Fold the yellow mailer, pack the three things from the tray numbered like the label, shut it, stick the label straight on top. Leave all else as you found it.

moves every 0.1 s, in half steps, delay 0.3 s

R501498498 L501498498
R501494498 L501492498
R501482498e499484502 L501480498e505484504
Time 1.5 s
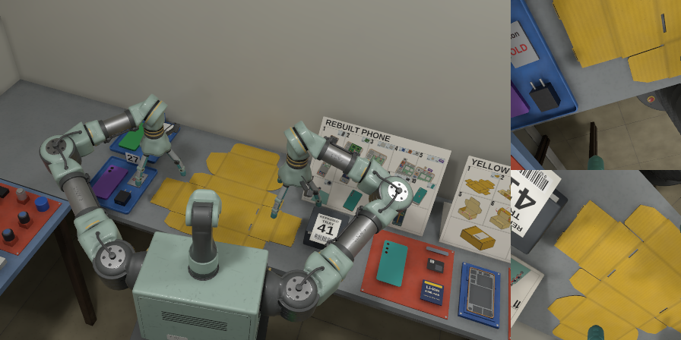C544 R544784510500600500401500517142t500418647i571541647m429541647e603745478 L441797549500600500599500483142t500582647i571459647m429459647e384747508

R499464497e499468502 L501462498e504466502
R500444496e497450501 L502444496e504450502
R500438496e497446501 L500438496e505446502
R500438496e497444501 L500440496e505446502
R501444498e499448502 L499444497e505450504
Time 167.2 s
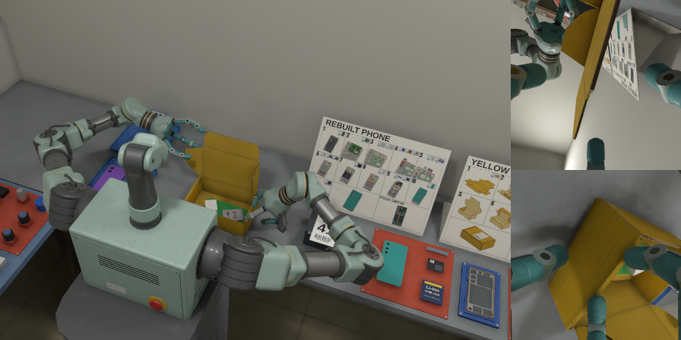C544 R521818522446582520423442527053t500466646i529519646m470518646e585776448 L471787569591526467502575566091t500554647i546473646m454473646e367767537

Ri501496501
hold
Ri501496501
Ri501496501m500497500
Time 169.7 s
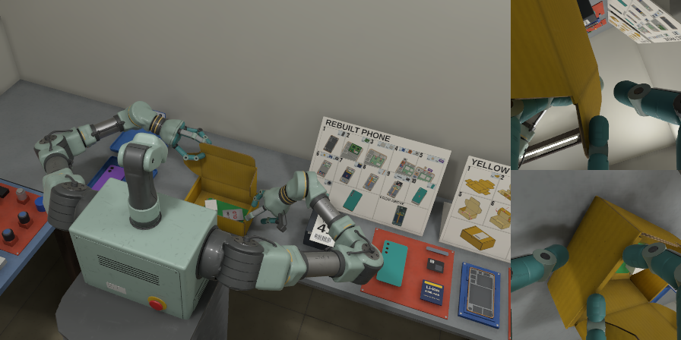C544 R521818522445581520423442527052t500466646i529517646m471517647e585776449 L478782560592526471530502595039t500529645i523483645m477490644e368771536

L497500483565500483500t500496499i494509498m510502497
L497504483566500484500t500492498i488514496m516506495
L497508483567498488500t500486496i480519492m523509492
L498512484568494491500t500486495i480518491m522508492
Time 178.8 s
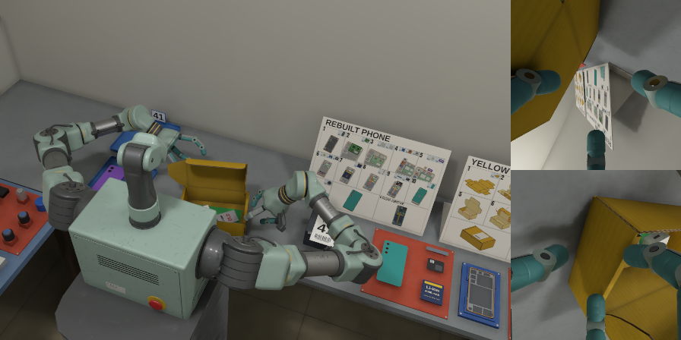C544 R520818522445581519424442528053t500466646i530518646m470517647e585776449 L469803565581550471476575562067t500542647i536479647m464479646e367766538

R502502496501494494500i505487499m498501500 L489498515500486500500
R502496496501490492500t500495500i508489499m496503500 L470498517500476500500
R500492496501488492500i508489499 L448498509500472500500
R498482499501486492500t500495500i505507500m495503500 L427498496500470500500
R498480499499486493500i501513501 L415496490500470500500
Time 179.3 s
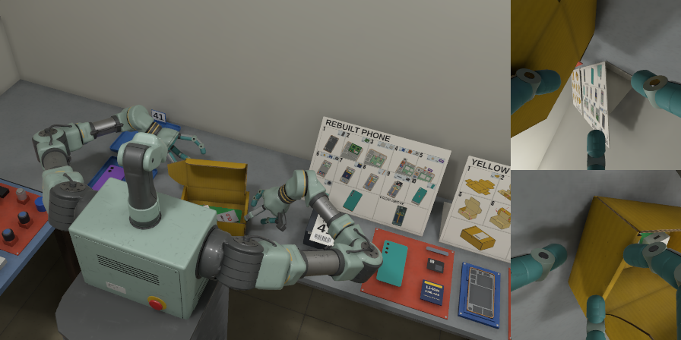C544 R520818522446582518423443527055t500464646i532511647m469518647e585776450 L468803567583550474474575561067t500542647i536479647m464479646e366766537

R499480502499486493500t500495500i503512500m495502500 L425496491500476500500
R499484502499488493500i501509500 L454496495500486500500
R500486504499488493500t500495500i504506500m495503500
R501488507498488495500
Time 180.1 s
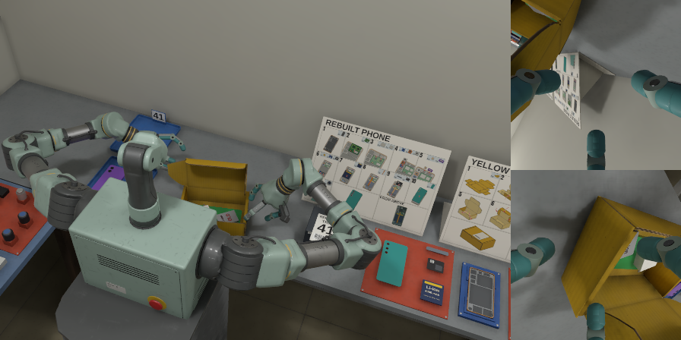C544 R520814523450586510415449516077t500454646i541523647m460523647e585771456 L453803568586550492461575554067t500542647i536479647m464479646e349763527

R495502511498488495500
R492516507499494497500i501501500
R488528501
R489532500
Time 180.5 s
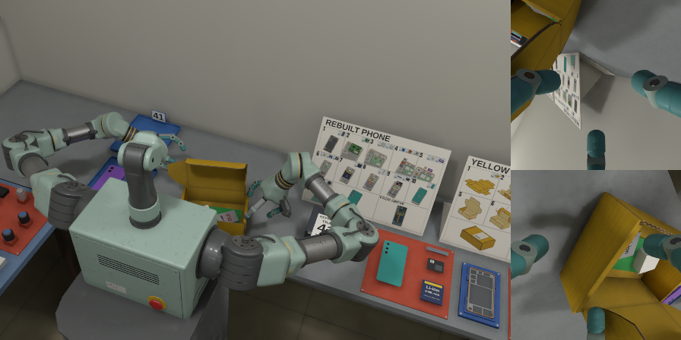C544 R521813526453588505413452509089t500448646i546526647m454526647e583768461 L453803568586550492461575554067t500542647i536479647m464479646e349763527

R495526498
R496522498
R497520497
R497520497m500498500
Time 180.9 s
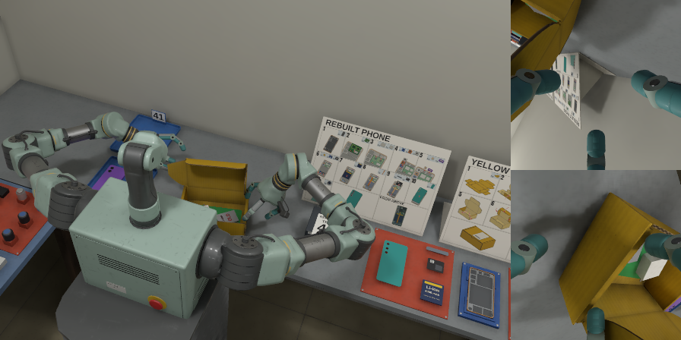C544 R519818527453588504412453507090t500448646i546527647m454527647e581770463 L453803568586550492461575554067t500542647i536479647m464479646e349763527

Ri499497501
Ri499496501
Ri499495501m500496501
hold
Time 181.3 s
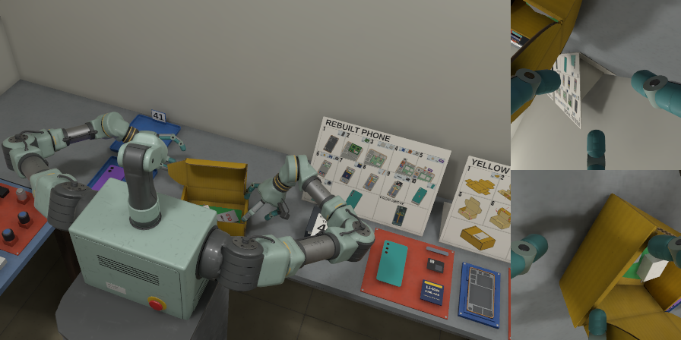C544 R519818527452588504413452507092t500448646i546529646m454529646e581771463 L453803567586550492461575554067t500542647i536479647m464479646e349763527

Ri499494501m500495501 L499498488
L498498471500498500500
Ri498493502m500494501 L499498453
L504498443
Ri498493502m499494501 L513498442
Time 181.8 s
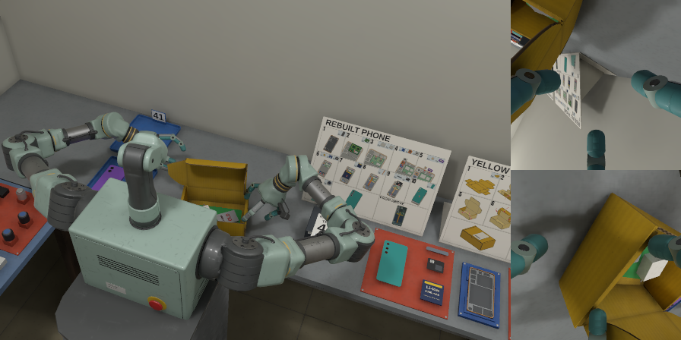C544 R519819527451587504413451507091t500448646i547529646m454529646e581771463 L453803567586550492461575554067t500542647i536479647m464479646e349763527

Rm499494501 L524498447i502498500
Ri498493501 L525498459
R497518497m499494501 L518496475
Ri498492501m499493501 Li503495500
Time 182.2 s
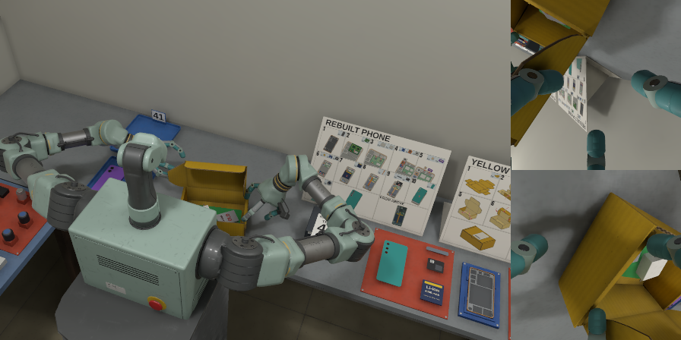C544 R519818527451587504413451507091t500448646i547528646m454528646e581771463 L453803558586550493461575553066t500542647i535481647m464479646e345762524

hold
Li504493500
Li504493501
Ri497492502 L514498493i505493501e509498509
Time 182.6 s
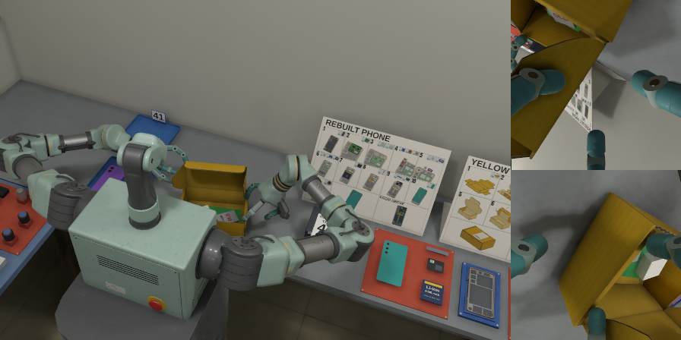C544 R519818527451587504413451507090t500448646i547527646m455527647e581771463 L456803554586550493461575553065t500542647i534482646m464479646e345762524

Rm498493501 L533498484e519498517
L556498481i505493501
L570498490
L572496506
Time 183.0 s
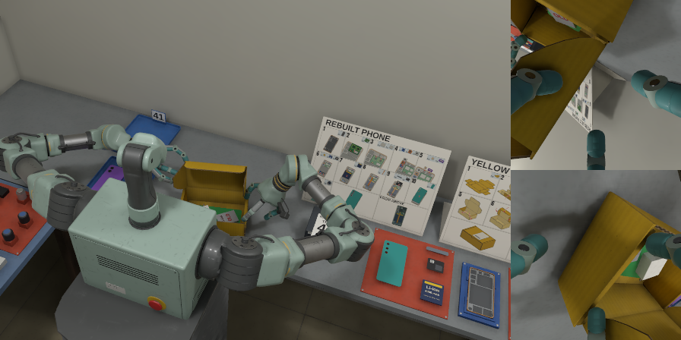C544 R519818527451587504413451507090t500448646i547527647m455527647e581771463 L457803554586550493461575553066t500542647i535481646m464479646e345762524

Ri497493500 L564498524
Rm498493500 L550498535i499498501
L533500543i497500501
L522498549
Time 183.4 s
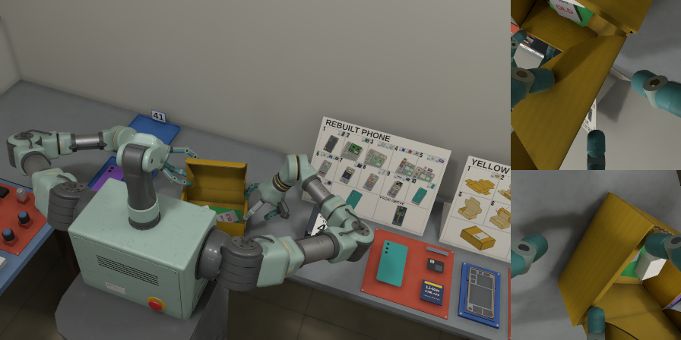C544 R519818527451587504413451507090t500448646i546527647m454527647e581771463 L467803553586550492461575553071t500542647i541475647m464479646e351763529

Ri497492501m498493500 L515498550i495503500
L512498542i494504500
Li494505499
Rm498493500 L504498511i493505499
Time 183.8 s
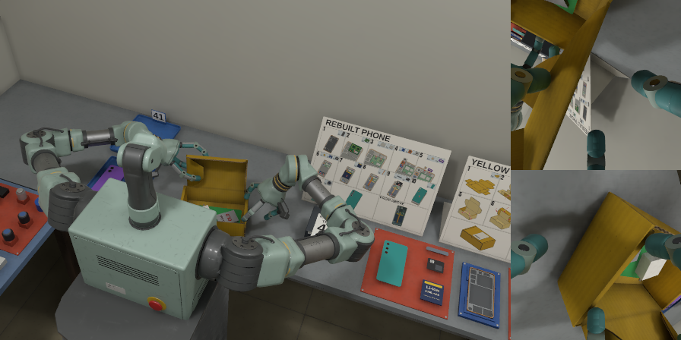C544 R519818527451587504413451507090t500448646i546527646m454527647e581771463 L473803560586550492461575553072t500542647i541474648m464479646e359764533

Li492505499
Li492505499
Li492505499
Li492505498
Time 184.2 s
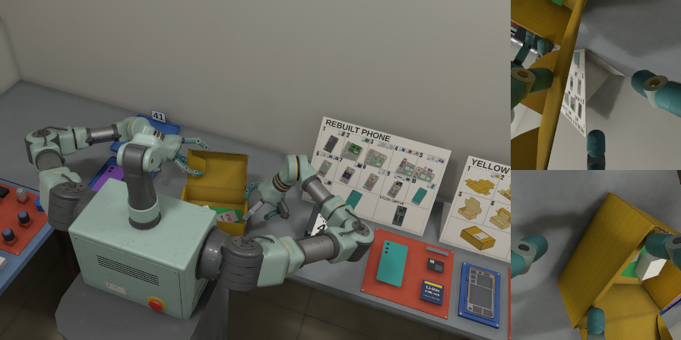C544 R519818527451587504413451507090t500448646i546527647m454527647e581771463 L474803564586550492461575553070t500542647i540476647m464479646e362765535

Li492505498
Li492505498
Li492504499
Li492504499
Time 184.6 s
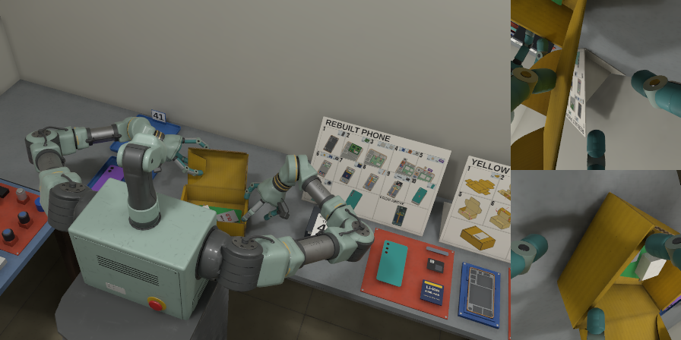C544 R519818527451587504413451507090t500448646i546527647m454527646e581771463 L474803564586550493461575553069t500542647i538478647m464479646e362765535

Ri497491500
L493498486i492504499
L482498461
Rm499493500 L466500439
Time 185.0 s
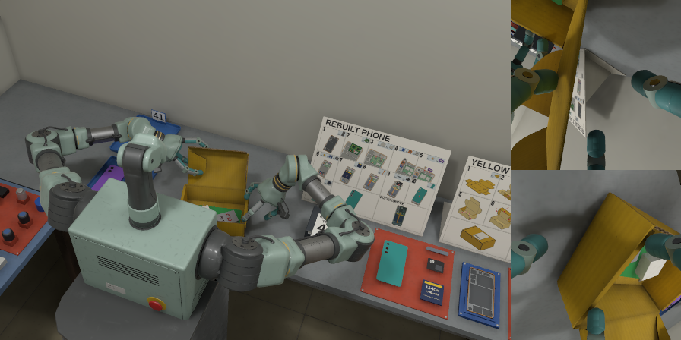C544 R519818527451587504413451507090t500448646i546527647m454527646e581771463 L474803564586550493461575553068t500542647i537479646m464479646e362765535

L451500428
L435498440i498502499
Ri496490501 L418498463i500501500
Rm499493501 L424498484i502500500
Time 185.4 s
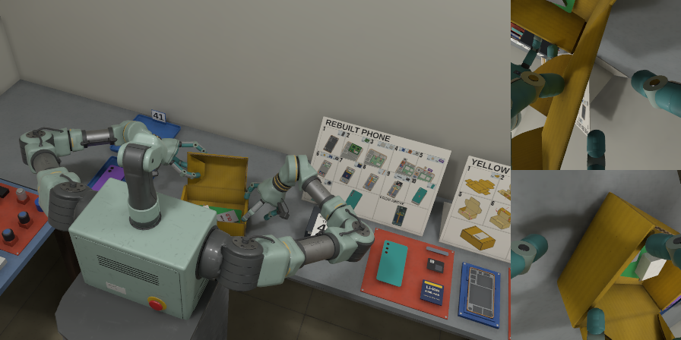C544 R519818527451587504413451507090t500448646i546527646m454527646e581771463 L471803558586550493461575553064t500542647i531481646m464479646e358764533

L451498496i505498501
L481498498i505497501
Ri496491501
Li502498500
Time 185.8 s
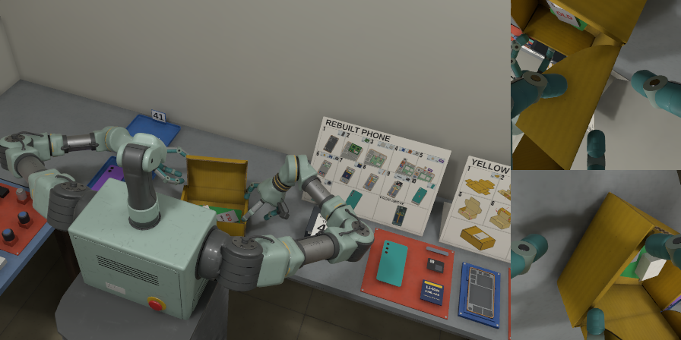C544 R518818527451587504413451507090t500448646i546527646m454526646e581771463 L458803552586550493460575553064t500542647i531482646m464479646e346762525

hold
hold
Rm499494501
hold
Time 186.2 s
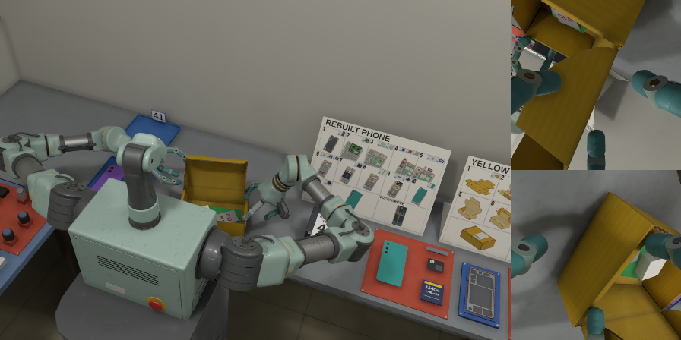C544 R519818527451587504413451507090t500448646i546527646m454526646e581771463 L457803552586550493461575553067t500542647i535479647m464479646e345762524

L502500501
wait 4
R502520501 L504498502 B499500500
R502520505 L504498506 B496500500
R504520511 L508498512 B493500500
R506520516i495490501 L508496517 B490500500
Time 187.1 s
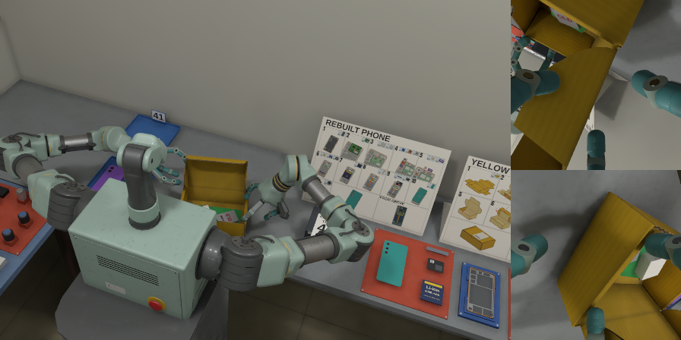C544 R519818527451587504413451507090t500448646i546527646m454526647e581771463 L457803552586550493461575553067t500542647i536479646m464479646e345762524

R509520519i495490501 L510496522 B488500500
R509520524 L511498529 B486500500
R511520529 L512498532 B485500500
R510520531 L513498534 B484500500
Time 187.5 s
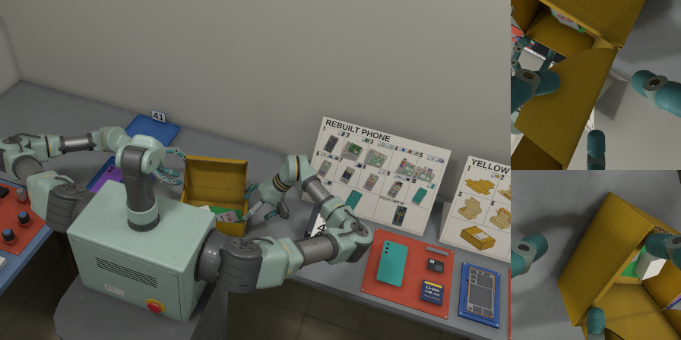C544 R519818527451587504413451507090t500448646i546527647m454526647e580771462 L457803552586550493461575553067t500542647i536479646m464479646e345762523

R512520532m500495500 L513498534 B484500500
R512520532i497491501m501495500 L513498534 B484499500
R511520529i498491501 L512498532 B485499500
R510520526 L513498530 B486500500
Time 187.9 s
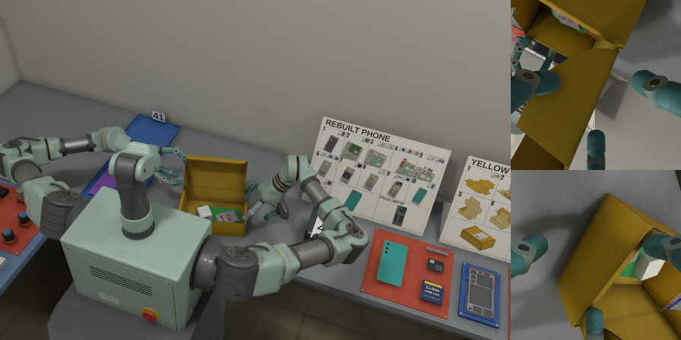C544 R518818526451587504413451507089t500448646i545526647m453526647e576770460 L457803552586550493461575553067t500542647i536479646m464479646e347763520

R510520522 L513498525 B488500500
R507520518i499491500m502495500 L510498522 B490500500
R505520513m503496500 L506498516 B493500500
Ri499492500 L505498509
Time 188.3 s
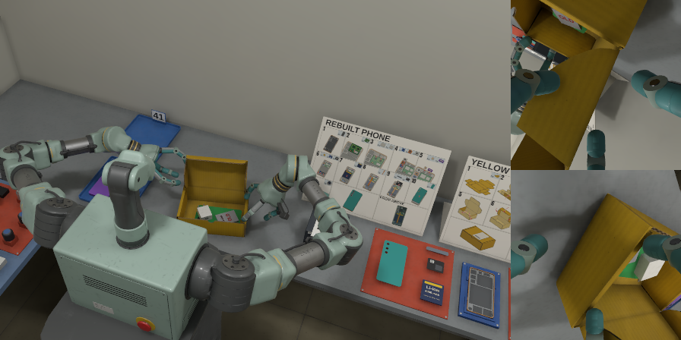C544 R518818526451587504413451507089t500448646i544526647m452526647e572769458 L457803551586550493461575553067t500542647i536479646m464479646e349764517

R502520501m503496500
Ri499492501
hold
Ri498491501 L501498498
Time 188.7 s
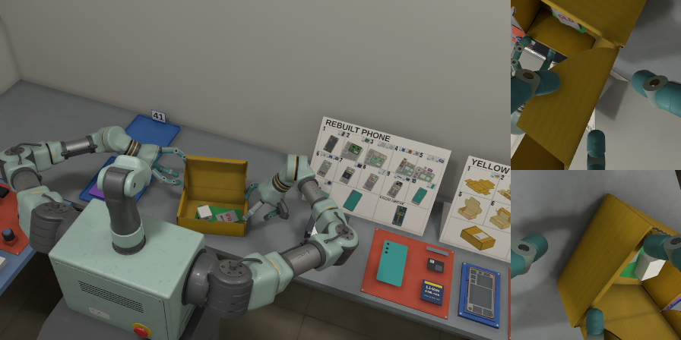C544 R518818526451587504413451507090t500448646i545526646m453526646e569768457 L457803552586550493461575553067t500542647i536479646m464479646e350764515

Ri497491501m501495501
hold
hold
R501498498500500500500 L499480506483496488500t500502500i501500500m499499500
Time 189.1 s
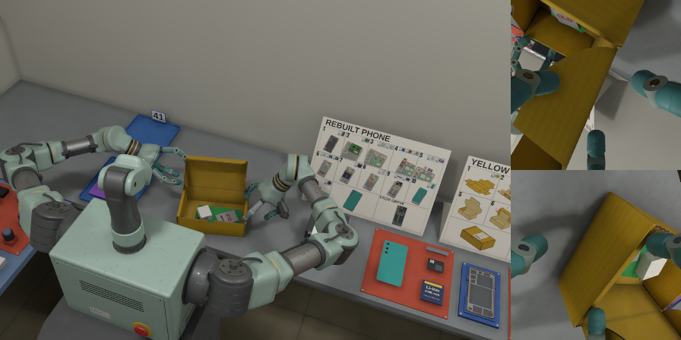C544 R519818527451587504413451507090t500448646i547527646m455527646e569768458 L457803552586550493461575553067t500542647i536479646m464479646e350764515

L499464513468490475500t500503500i502499500m498498500
Ri497491501m501495501 L495450520453486464500
L496446518450486460500t500502500i503498500m497498500
Rm499497500 L496444518450486460500
Ri496495499m499498500 L499444517450486460500t500502500i503499500m497499500
